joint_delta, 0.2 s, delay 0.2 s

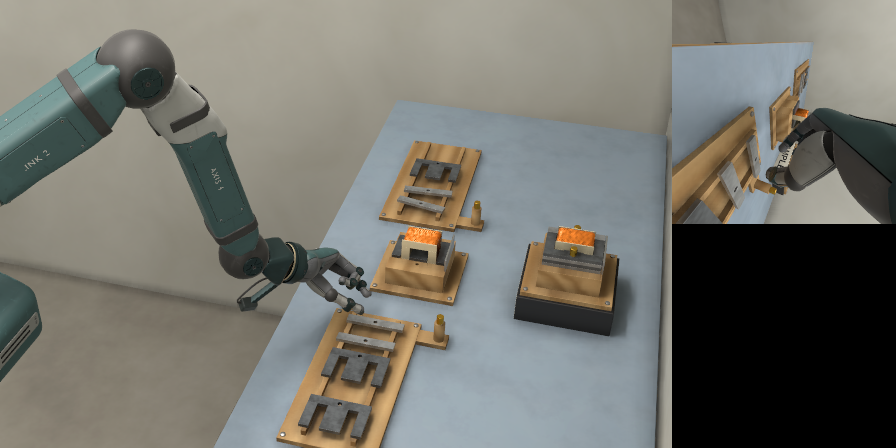R joints 46 55 110 -45 -64, 473 -458 69, 0 -78 -62, 100 1 0, 16, tips 15 25 124, 15 68 125, 6 43 74. Torso joints 739. Base. Camera -730 -785 1082, 79 24 -57, 29 -96 0

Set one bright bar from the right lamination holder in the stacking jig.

R501525486485497501t500500500i500500500m500500499 B500500500
